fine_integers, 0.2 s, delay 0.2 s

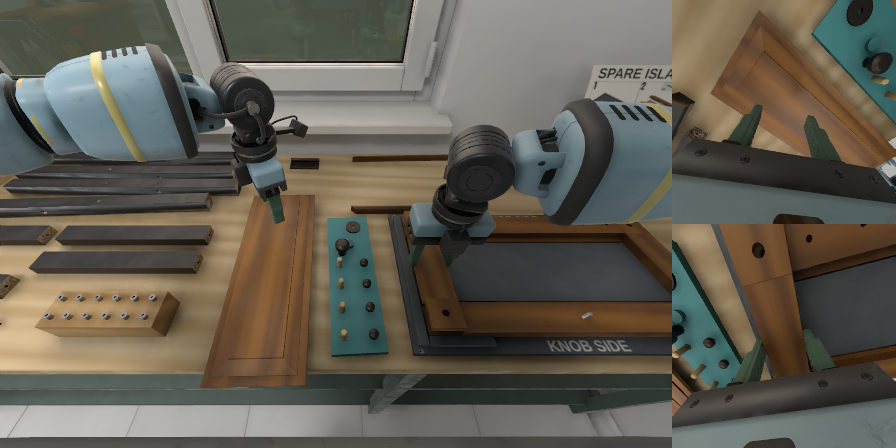R 465 -173 55, 1 0 -100, 0 -100 0, 51. L 567 126 91, 0 -1 -100, -88 -48 0, 60. Base. Head 0 49. Camera 207 0 445, 66 0 -75, 0 -100 0
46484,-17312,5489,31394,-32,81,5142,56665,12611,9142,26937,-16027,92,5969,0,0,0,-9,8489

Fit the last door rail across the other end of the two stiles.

46501,-17342,4736,31401,-30,100,4146,56688,12592,9145,26938,-16026,94,5969,2,-1,0,-16,8489
